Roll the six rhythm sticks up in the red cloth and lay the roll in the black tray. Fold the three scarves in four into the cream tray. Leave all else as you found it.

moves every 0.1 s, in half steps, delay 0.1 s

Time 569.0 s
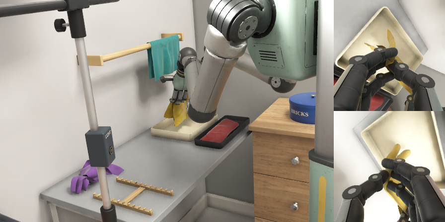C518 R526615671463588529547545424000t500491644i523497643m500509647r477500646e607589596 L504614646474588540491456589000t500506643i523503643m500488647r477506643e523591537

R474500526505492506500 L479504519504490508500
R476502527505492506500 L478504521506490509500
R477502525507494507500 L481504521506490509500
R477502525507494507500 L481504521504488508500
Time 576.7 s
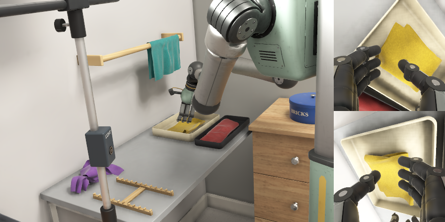C518 R534634675468593521566537435030t500475645i523524647m500523647r477523647e613588603 L510634644469593522502478597030t500525645i523477647m500477647r477477647e527587544

R502492501505498503500 L496492488495532507500
R502494501505498503500 L495492487494536508500
R502494501505498503500 L495492487496536509500
R503494500505498503500 L495492487495536507500
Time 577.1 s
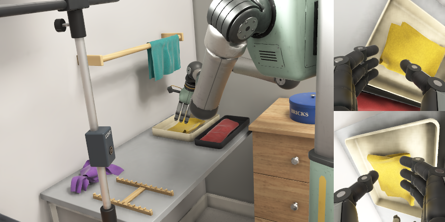C518 R534633676466591523566541437035t500473645i523525647m500526647r477526647e614588603 L509632642470592525525482595035t500527645i523474647m500474647r477474647e525589540

R503492500505498503500 L495492487495536507500
R502492501505498503500 L496492488495534507500
R502494501505498503500 L496492488494534508500
R502492501505498503500 L495492487494536508500
